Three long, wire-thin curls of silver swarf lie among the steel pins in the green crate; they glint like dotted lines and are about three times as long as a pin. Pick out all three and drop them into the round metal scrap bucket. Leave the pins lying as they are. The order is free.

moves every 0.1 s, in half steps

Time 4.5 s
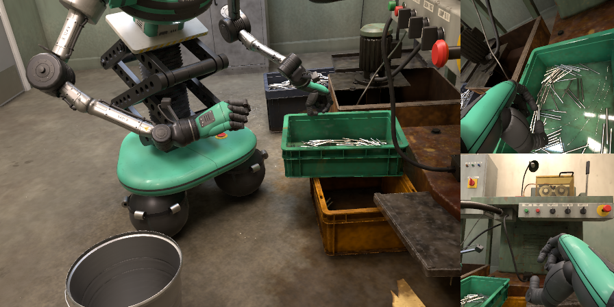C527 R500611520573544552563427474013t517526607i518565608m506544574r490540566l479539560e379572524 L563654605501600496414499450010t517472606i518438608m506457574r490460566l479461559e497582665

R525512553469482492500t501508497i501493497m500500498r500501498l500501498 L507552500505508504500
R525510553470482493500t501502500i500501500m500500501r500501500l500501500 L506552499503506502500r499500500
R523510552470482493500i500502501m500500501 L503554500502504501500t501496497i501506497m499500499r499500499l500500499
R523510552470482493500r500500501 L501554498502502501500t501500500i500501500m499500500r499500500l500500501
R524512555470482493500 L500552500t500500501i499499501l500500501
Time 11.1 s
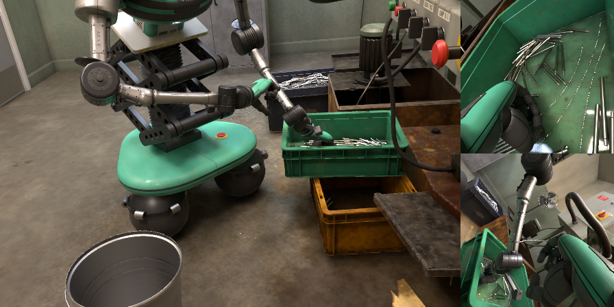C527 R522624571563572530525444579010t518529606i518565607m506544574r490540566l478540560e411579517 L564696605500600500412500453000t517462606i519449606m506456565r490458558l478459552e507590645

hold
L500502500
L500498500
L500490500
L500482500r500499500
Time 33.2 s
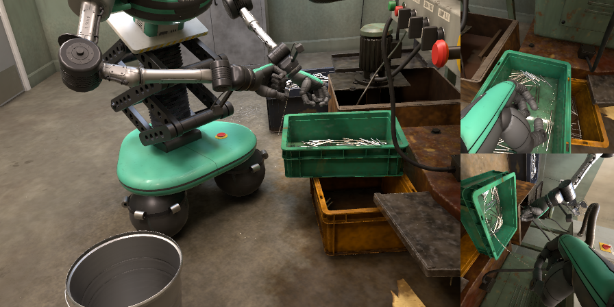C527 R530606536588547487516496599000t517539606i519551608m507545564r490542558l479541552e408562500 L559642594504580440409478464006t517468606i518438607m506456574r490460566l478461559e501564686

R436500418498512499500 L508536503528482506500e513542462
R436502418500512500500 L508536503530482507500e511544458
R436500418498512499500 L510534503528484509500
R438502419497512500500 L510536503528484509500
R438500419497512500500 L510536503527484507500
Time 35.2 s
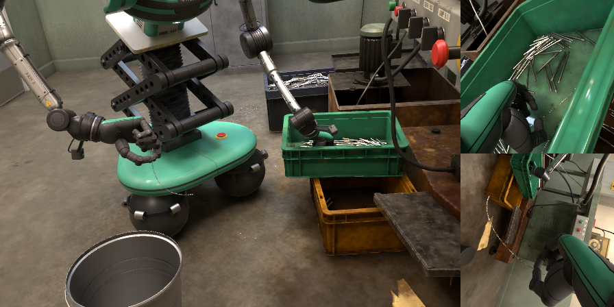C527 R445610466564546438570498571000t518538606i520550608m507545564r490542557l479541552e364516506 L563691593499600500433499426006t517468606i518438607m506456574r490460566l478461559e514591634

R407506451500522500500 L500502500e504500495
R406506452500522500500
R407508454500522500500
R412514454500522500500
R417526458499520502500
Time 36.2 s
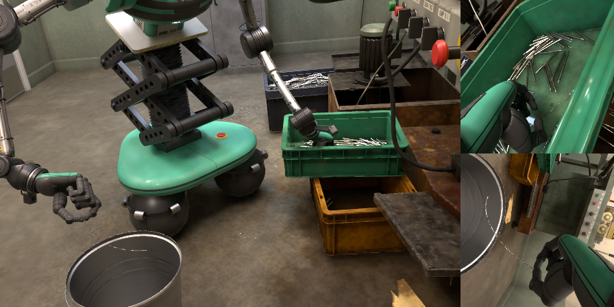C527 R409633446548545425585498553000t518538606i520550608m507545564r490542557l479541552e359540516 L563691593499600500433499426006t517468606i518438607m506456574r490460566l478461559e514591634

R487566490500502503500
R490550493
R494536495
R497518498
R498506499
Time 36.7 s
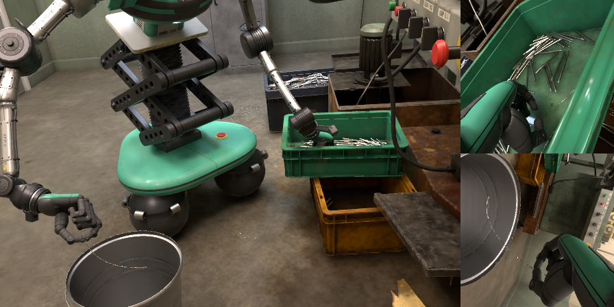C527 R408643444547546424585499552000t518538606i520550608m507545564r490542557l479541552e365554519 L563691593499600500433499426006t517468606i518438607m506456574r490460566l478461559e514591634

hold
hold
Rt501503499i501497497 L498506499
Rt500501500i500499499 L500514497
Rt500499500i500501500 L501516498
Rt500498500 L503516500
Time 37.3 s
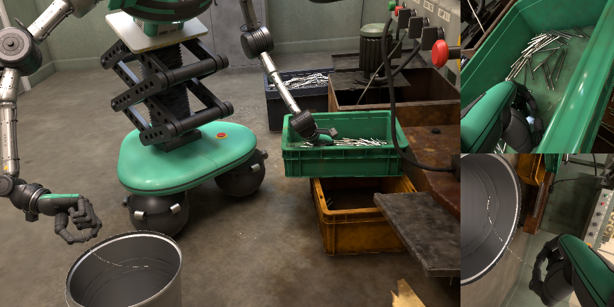C527 R407644444546546424586499552000t518538607i520551608m507545564r490542557l479541552e365554519 L563693593499600500433499426006t517468606i518438607m506456574r490460566l478461559e515591631

Rt500497500i500502501 L500512500
Rt500495500i499508500m500499503r500499502l500499502 L500510500
Rt499490501i498513500m500499506r500500504l500499504 L500506500
Rt499491500i498513499m500500506r500499503l500499503 L500504500
Rt500494501m500500506
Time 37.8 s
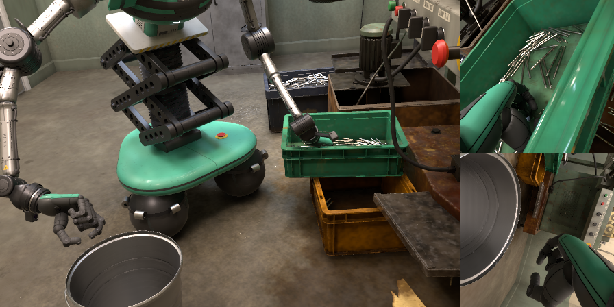C527 R407643444547546424586499552010t517528607i518563608m507544570r490542560l478540555e365554519 L563695593500600500433499426006t517468606i518438607m506456574r490460566l478461559e515591629

Rt500499500i499503500r500500502l500500502 L500502500500498500500i499500501
Rt500500499r500500502l500500503 Lt500501500
Rm500500501l500500502
R503496502501500498500r500500502l500500502 Lt500498500i500501501
R515484514506496499500 Lt500496500i500504501
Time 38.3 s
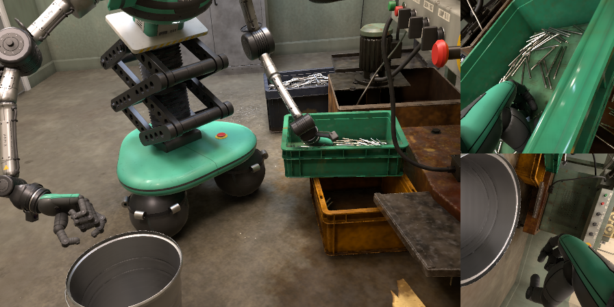C527 R408643445547546424586498552013t517527606i517567608m507544574r490541563l478540558e365554519 L563695593500600500433500425006t517468606i518438607m506456574r490460566l478461559e515591629

R530470527509492502500r499500502l501500501 L497504500t500496500
R545456543512490501500 Lt500497500i500504501
R558446553516488499500r500499501l501499500 Li500504501
R563442559518484499500r500499501 Lt500498500i500504501
R567444560518484499500 Li500504501
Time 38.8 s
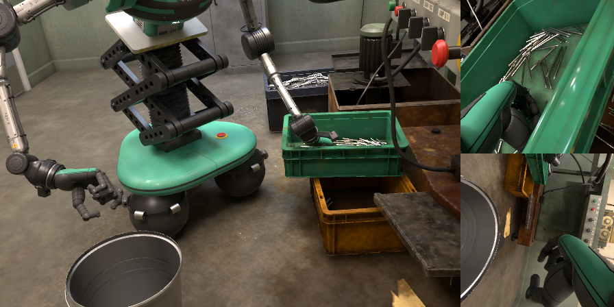C527 R420632457553554435580492559013t517527606i517567608m507544574r490541565l479539559e359537515 L563696593500600500433500425000t517463606i519446607m506456574r490460566l478461559e515591629

R571454565518484499500 Lt500498500i500503501
R574462568518484499500 Lt500497500i500502501
R577472567517486500500 Lt500496500
R579480568517486500500 Lt501500500i500500501
R580484570517486500500 Lt500498498i500502499m500500498r500500498l501499499
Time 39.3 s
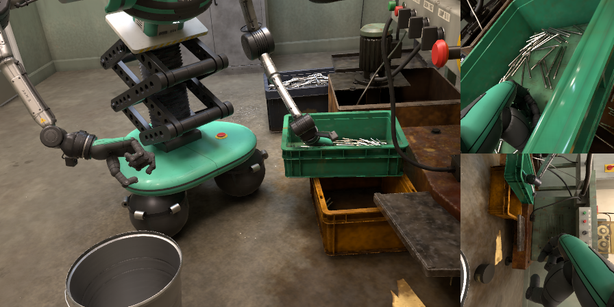C527 R440624476560564452572482567013t517527606i517567608m507544574r490540565l479539559e360526511 L563695593500600500433500425000t517461606i519448607m506456574r490460566l478461559e515591629

R581484568517486500500 Lm500500497r500500497l501500497
R580484567517486498500 Lt500497498i500503499m500500497r500500497l501500497
R580484567517486498500 Lm500500497r500500497
R580484570517486500500 Lm500500497r500500497l500500498
R580484570517486500500
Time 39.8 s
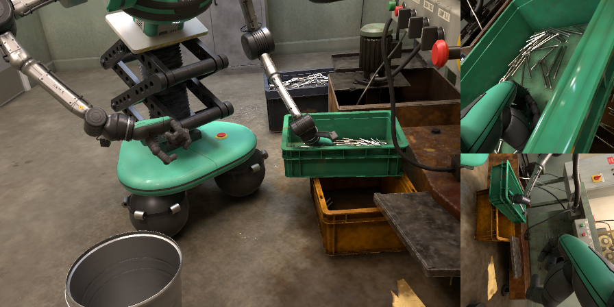C527 R462620495565570470563471572013t517527606i517567608m507544574r490540565l479539559e361535512 L563696593500600500433500425000t517462606i519449606m506456569r490460561l479461556e515591629

R579486568517486500500 L499496502m500500497r500500497l500499498
R579486568517486500500 L498488503
R580484570517486500500 L501482506m500500497r500499498l500499498
R580484570517486500500 L502476504
R579486568517486500500 L501472506r500499499l500499499
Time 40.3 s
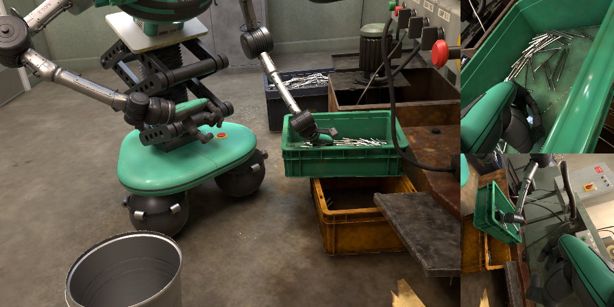C527 R483617514568573490554461574013t517527606i517567608m507544574r490540565l479539559e368548511 L563692593500600500433499425000t517462606i519449607m506456565r490459558l479460553e514591633

R574488565516488499500e553542479 L501470506i501503498r500499499
R562490554513490500500 L501470506m500499499
R549490541510492500500 L500470503
R526494522507494500500 L500480500
R508498509
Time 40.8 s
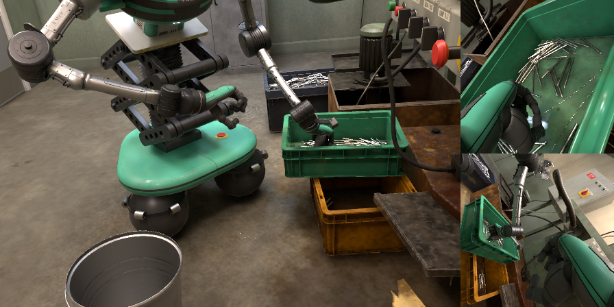C527 R498614527568573503547453574013t517527606i517567608m507544574r490540565l479539559e379556507 L564685594500600499433499425000t517461605i520449607m506455564r490458557l478459552e513591639

hold
hold
R512500514501498498500 L499492504495500496500
R528504533503496500500 L500484510490500493500
R543506549506494499500 L500476513487498490500
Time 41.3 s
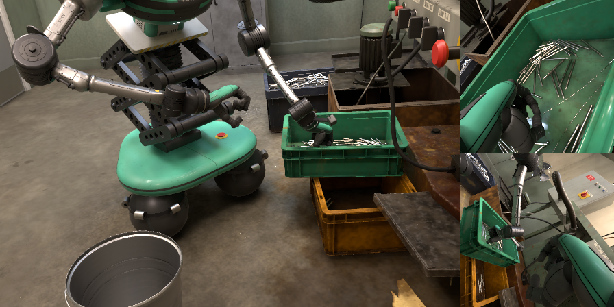C527 R501615531568573506546452575013t517527606i517567608m507544574r490540565l479539559e382558507 L564683595502600496433499425000t517461605i520449607m506455564r490458557l478459552e512590642

R553506559506492499500 L501470516482498487500
R560508567506490499500 L500464520479498484500e488482563
R563508572506490499500 L496462522476498482500e485478566
R564508575507490498500 L491458518475498484500e481476566
R564508575507490498500 L485458516474500485500
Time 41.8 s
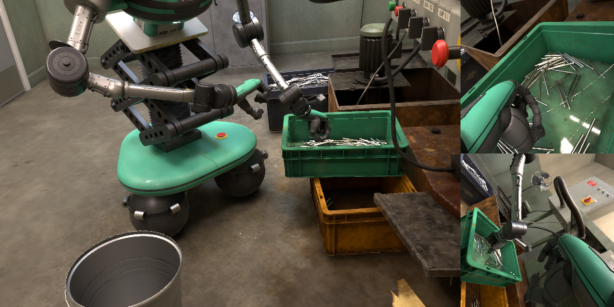C527 R517617549568572516539447575013t517527606i517567608m507544574r490540565l479539559e399568507 L563673599516596478434494425000t517461605i520449607m506455564r490458557l478459552e508585658

R563508572508490499500 L480456510472502487500
R565508571507490500500 L476454509472504487500
R563508572506490499500 L472452507471506489500t501497500i500504498r499499500
R564508575507490498500 L473450510472506491500
R565510573507490498500 L470448510474510498500e493450562
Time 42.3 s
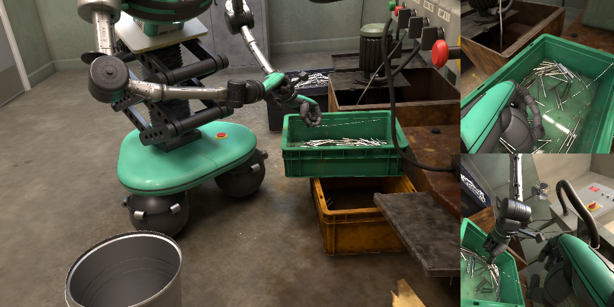C527 R534619569567569527531441575013t517527606i517567608m507544574r490540565l479539559e420576513 L557660601524585454430482430000t518461606i519449608m506455564r490458557l478459552e501576674

R565512571506492499500 L467446508476516502500
R562520561504494498500 L471450506479516504500e492446551
R556528549503496500500 L474458505484514505500e478456536
R548536536 L479466504488512503500e484464528
R539538524500500500500 L485476504490510503500e496472522
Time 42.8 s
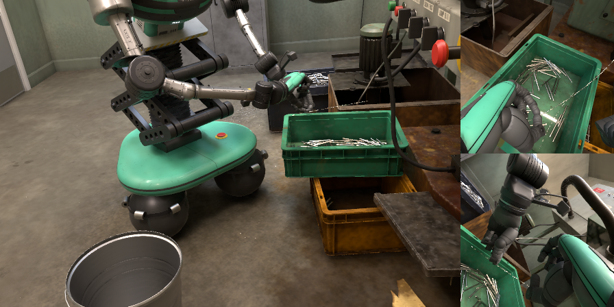C527 R550626585565568534527438574013t517527606i517567608m507544574r490540565l479539559e438581528 L550648601515577438423469444000t518461606i519449608m506455564r490458558l478459552e498563686

R531530515 L494486501
R522522511
R512510507
R503504502
hold
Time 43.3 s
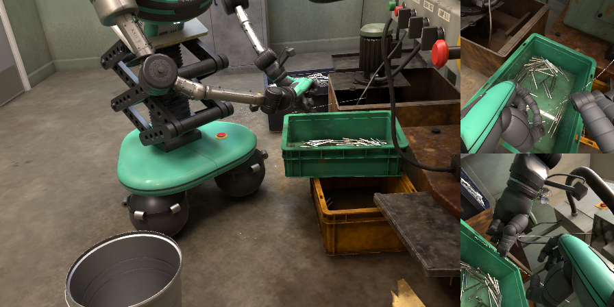C527 R555631587565568533526438574013t517527606i517567608m507544574r490540565l479539559e444582535 L549646601513575436422467446000t518461606i519449608m506455564r490458558l478459552e498561688

hold
R506506502503500502500
R512512504506502505500
R517516508506504505500e525492516
R517518508505502504500e531488515
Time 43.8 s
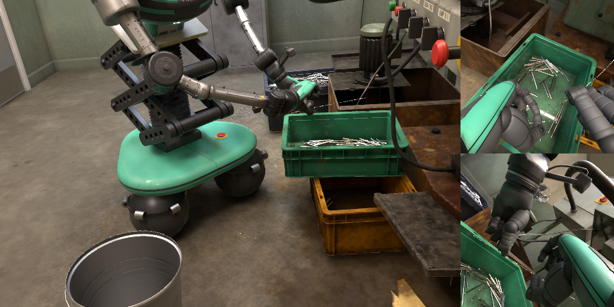C527 R558634588564568535529436571013t517527606i517567608m507544574r490540565l479539559e447581537 L549646601513575436422467446000t518461606i519449608m506455564r490458558l478459552e498561688

R517518508e531488518
R516518509e528490523
R514512508e523490520 Lt500498499i501504496
R511508506e518492513
R508508503e514492508
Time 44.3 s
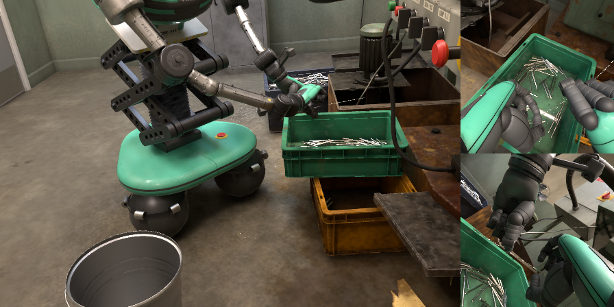C527 R561638590564568536530436571013t517527606i517567608m507544574r490540565l479539559e454579542 L549646601513575436422467446000t518461606i519449607m506455564r490458558l478459552e498561688

R504506501e511494506
Re505496504
hold
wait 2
R500500503t500505501i500495500
R502500504
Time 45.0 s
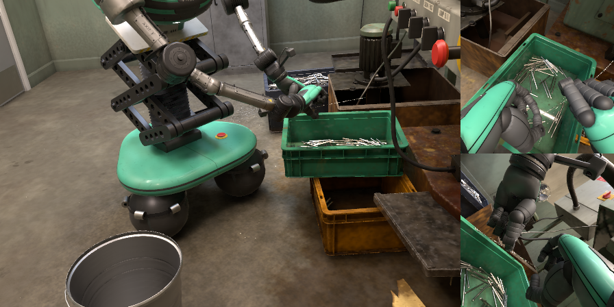C527 R562638591564568536529436571011t517528606i517565608m507544574r490540565l479539559e456578543 L549646601513575436422467446000t518461606i519449607m506455564r490458558l478459552e498561688

Ri501495500
Rt500502500i501495500
Ri501495500
Rt500502500i500495500
Rt500503500i500495500
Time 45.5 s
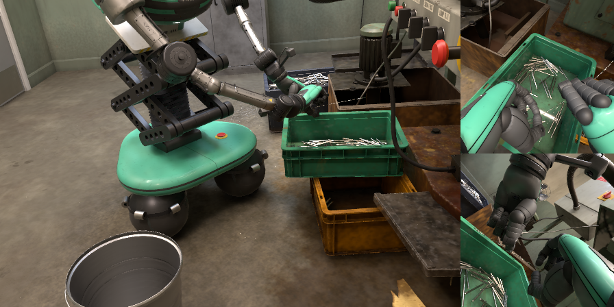C527 R562639591564569536530436571002t517533607i519557608m507544574r490540565l479539559e456578544 L549646601513575436422467446000t518461606i519449607m506455564r490458558l478459552e498561688

Rt500504500i500495500
Ri501495499
Rt500503499
Rt500503499
Rt500504500
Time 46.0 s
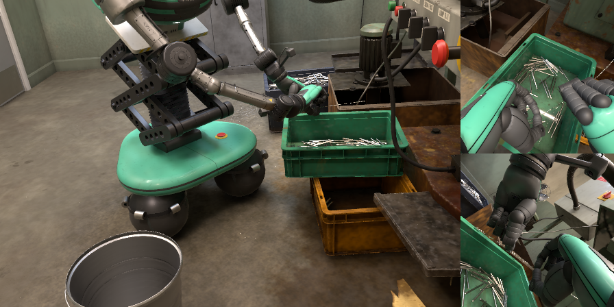C527 R562638591564568536529436571000t517538606i519551608m507544574r490540565l479539559e456578544 L549646601513575436422467446000t518461606i519449607m506455564r490458558l478459552e498561688

Rt500504500
Rt500501499i500498499
Rt501502497i501495497m500500497r500500497l500501498
Rl501500497
Rt501504498m500500497r500500497l501500497
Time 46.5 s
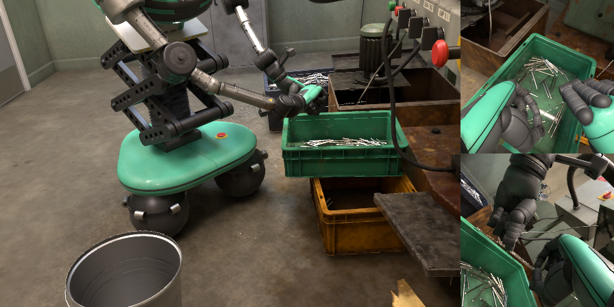C527 R562639591564569536530436571000t518538606i520551608m507544571r490540563l479539558e456578544 L549646601513575436422467446000t518461606i519449607m506455564r490458558l478459552e498561688

Ri500496498m500500497r500500497l501500498
Rm500500497l500500498
Rm500500497r500500497l500500498
Lt500499500i501503498
Rm500500497r500501498l500501498 Li500501499
R500498500500502500500 Lt500501500i500499500
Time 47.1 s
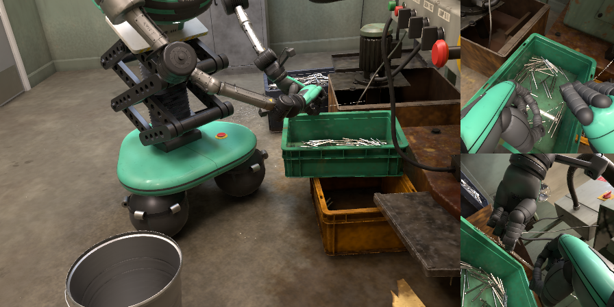C527 R562638591563569536529436571000t518539606i519551608m507544566r490540559l479539554e456578544 L549646601513575436422467446000t518461606i519448607m506455564r490458558l478459552e498561688

Lt500502500
R500500500m500501499r500501499l500501499 Li500498500
Lt500506500i499493500m500500502r500500502l500500502
Lt500506500i499491500r500502503l501502503
Lt500504500m500502505r500501503l501502503
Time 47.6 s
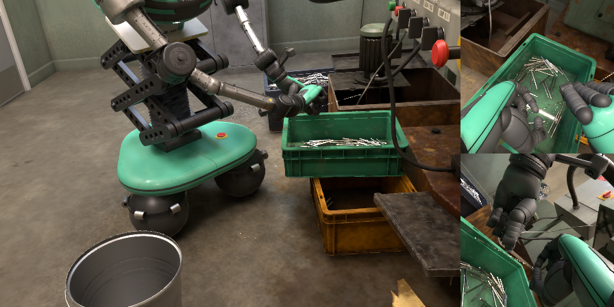C527 R562638591564569535530436570000t518539606i519551608m507545564r490542558l478541552e456578544 L549646601513575436422467446003t518467606i519441607m506455566r490458559l478460554e498561688

Lm500501504l500500502
Lm500500506r500500502l500500502
Lm500500505r500500502
Lr500500502l500500502
Lr500500502
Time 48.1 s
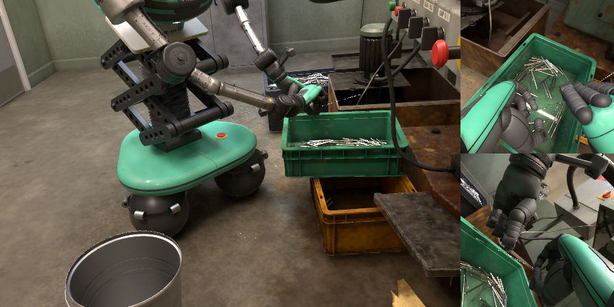C527 R562638591564569535530436570000t518539606i519551608m507545564r490542557l478541552e456578544 L549646601513575436422467446006t518468606i518438607m506457574r490459563l478461558e498561688

Lm500500501r500500502l501500502
L499498502r500500502l501500501
L498494506l501500501
L499488512r500501501
L499478522e485476514
Re504496495 L501472528e472470517
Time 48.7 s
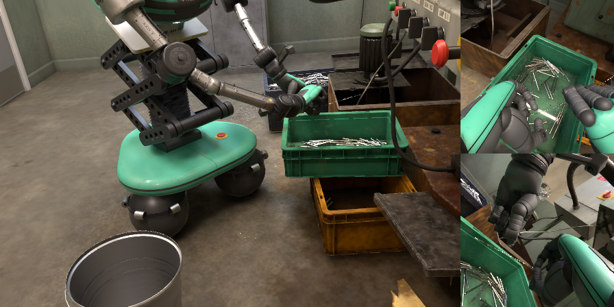C527 R562639591564569535530436571000t518539606i519551608m507545564r490542557l478541552e456578544 L549644604513575436422467446006t518468606i518438607m506457574r490460566l479461559e497558690

L505474534e480468517
L507480530
L504488518
L501496506
hold
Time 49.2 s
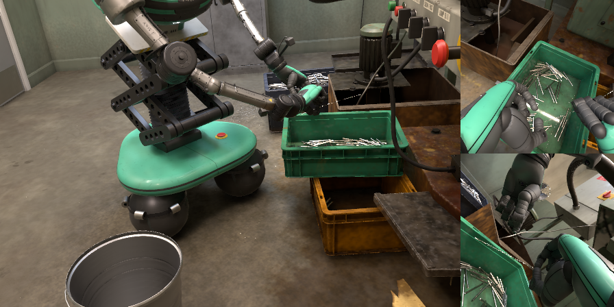C527 R562638591564569535530436571000t518539606i519551608m507545564r490542557l478541552e456577543 L550639610513575436422467446006t518468606i518438607m506457574r490460566l479461559e494552693

hold
R491492488497502500500
R478486476497504500500
R465478464494506501500 L500498500
R457472453494508501500
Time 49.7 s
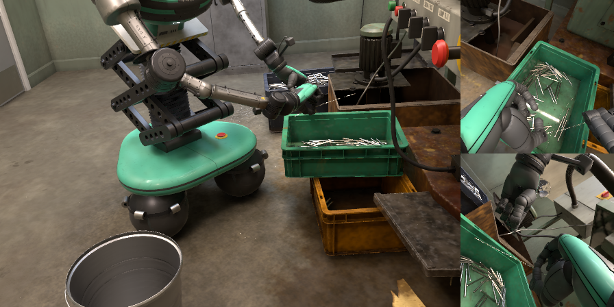C527 R557635585565570530533438572000t518539606i519551608m507545564r490542557l478541552e449579534 L550639610513575436422467446006t518468606i518438607m506457574r490460566l479461559e494552693

R447468441493510500500
R440470430493512500500
R438476422492512501500
R438486419492512501500
R440492416492512501500 L500504500504506501500
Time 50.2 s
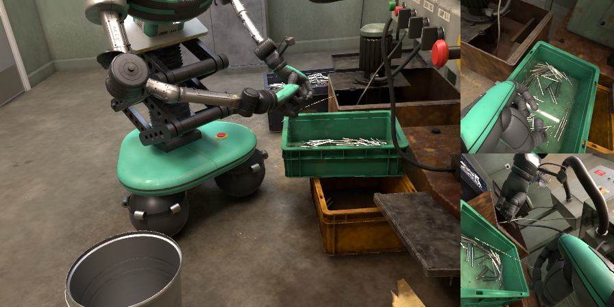C527 R541629564567572517542444572000t518539606i519551608m507545564r490542557l478541552e429576515 L550639610512576436422467447006t518468606i518438607m506457574r490460566l479461559e494552693

R440494416492512501500 L500510497510512500500
R440494416492512501500 L500514493515518496500
R439496415492512501500 L500516490518522496500
R439498415490512500500 L500518490521526496500
R440496413490514500500t499503498r500501500 L500520490521528496500
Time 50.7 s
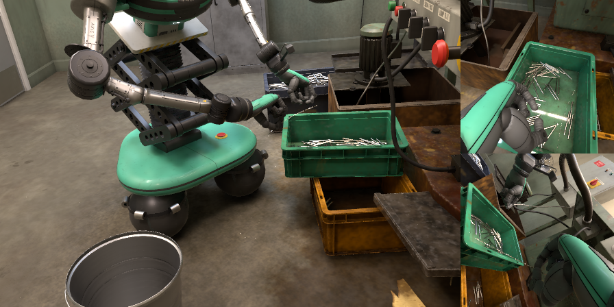C527 R525628541567574503550451571000t518539606i519551608m507545564r490542557l478541552e409569506 L549644608503585447412477459006t518468606i518438607m506457574r490460566l479461559e503554692

R442496414492514501500 L499522492522528497500e552508491
R440496416492512501500 L498520489522526497500e551510488
R439496415490512500500 L498520489521526496500
R439498415492512501500 L500522490521528496500
R442498414492514501500 L500520490522528497500
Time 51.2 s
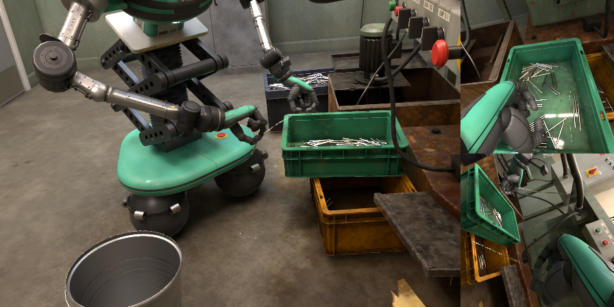C527 R509627517566574489559457568000t517538606i519551608m507545564r490543558l478541552e391563505 L549650606495593465403487479006t518468606i518438607m506457574r490460566l479461559e514557689

R440496416489514502500 L498520489522526497500
R432496420489514502500 L498520489522526497500
R426498425489514502500 L498522489521528496500
R419502438489516502500 L498522489521528496500e531514478
R413502450487518500500 L497522488520528497500e530514477
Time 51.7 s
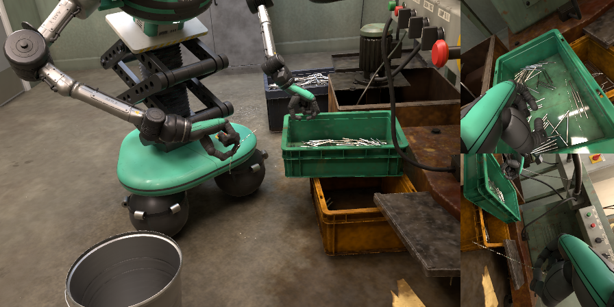C527 R489627497563573473569465563000t517538606i519551608m507545564r490543558l478541552e376555508 L548657604492599486400492501006t518468606i518438607m506457574r490460566l479461559e522562684

R405502457487518500500 L498524489517530498500e526512479
R403504460487518500500 L497528490514532498500e520510483
R403504460487518500500 L497530490510534497500e519508484
R404504461486518502500 L497530488506534499500e520504487
R404504461486518502500 L497530490503534500500e518504489
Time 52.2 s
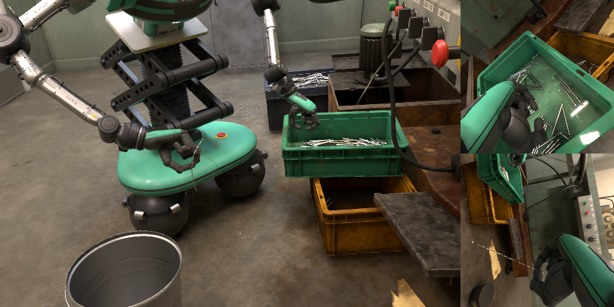C527 R464627485556569455579472555000t517538606i519551608m507545564r490543558l478541552e361546518 L548665601491600498405492531006t518468606i518438607m506457574r490460566l479461559e528564679

R403506460486520502500 L497530490503534500500e517504488
R403506460486520502500 L497530490504534498500e516506485
R403504460487520500500e467488551 L497530490504532498500
R403506460487520500500e472498554 L498534493503530500500
R401510459486518502500e477502550 L498538493503526500500
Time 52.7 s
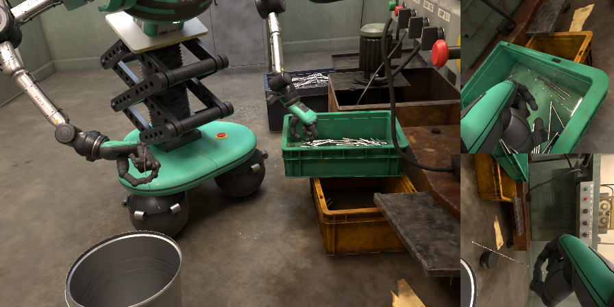C527 R438628473546563438587479544000t517538606i519551608m507545564r490543558l478541552e352541529 L547673599493600504418492557006t518468606i518438607m506457574r490460566l479461559e531566675

R405522460488518503500 L499540494502516501500
R413540463489516502500 L498542496500508500500
R435566469493512500500 L500534497500504500500
R457588478 L500526500
R473594483499502502500 L500514500
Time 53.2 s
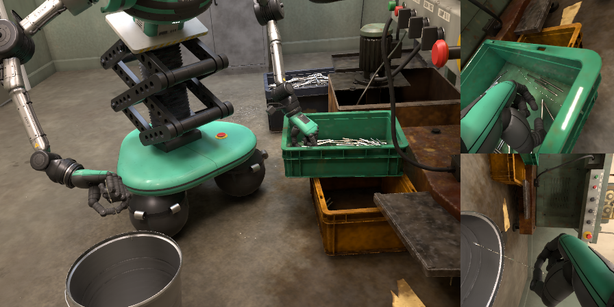C527 R420644465540559430591482537000t517538606i519551608m507545564r490543558l478541552e354551535 L547683598493600505422491562006t518468606i518438607m506457574r490460566l479461559e529571671

R481590486
R486580489
R487566490
R489550494
R494536495t501503499i501496497
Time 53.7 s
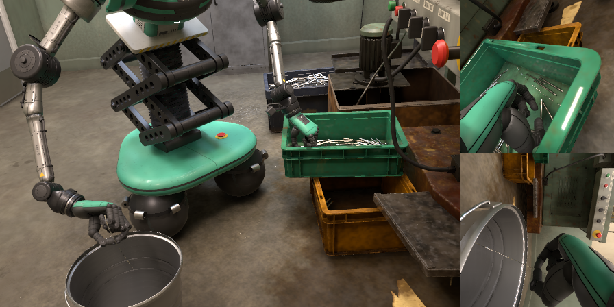C527 R416662462540559430591482537000t517538606i519551608m507545564r490543558l478541552e367568533 L547683598493600505422491562006t518468606i518438607m506457574r490460566l479461559e529572671

R497520498
R498508499
hold
hold
Li501502500
hold
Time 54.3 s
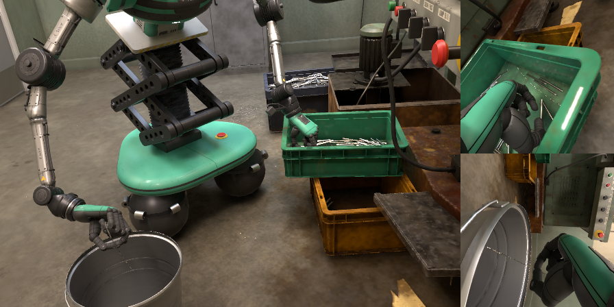C527 R416664462539559430592483536000t517538606i519551608m507545564r490543558l478541552e370570532 L547683598493600505422491562005t518468606i519439607m506457574r490460566l479461559e529572671

Li501499501
Li501501500
Li501497501
hold
Li501497501
Li501497501
